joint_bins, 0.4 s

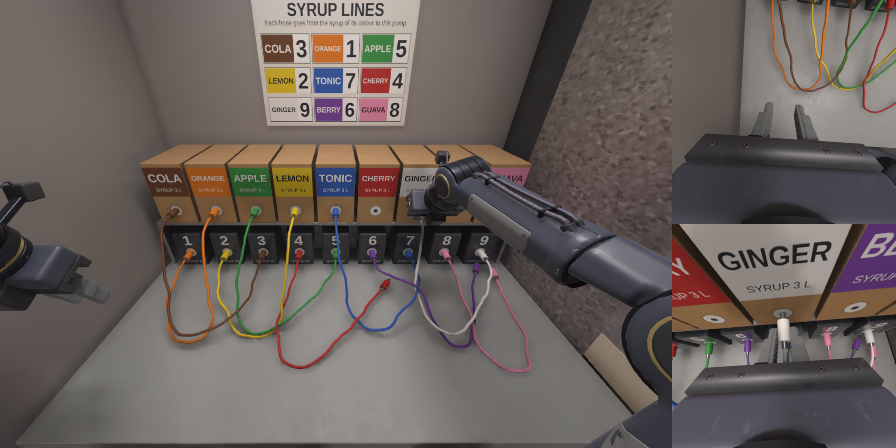R joints -10 19 5 72 -34 50 18, 631 -214 198, 71 0 -71, 0 -100 0, 16. L joints -29 -21 -23 87 -28 86 -4, 342 387 217, 43 0 -90, 0 -100 0, 30. Torso joints 338. Base. Head 0 31. Camera 61 1 515, 86 0 -52, 0 -100 0

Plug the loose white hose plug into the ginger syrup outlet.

129 134 128 120 129 129 125 20 128 128 128 128 128 128 128 70 128 128 128 128 128 128
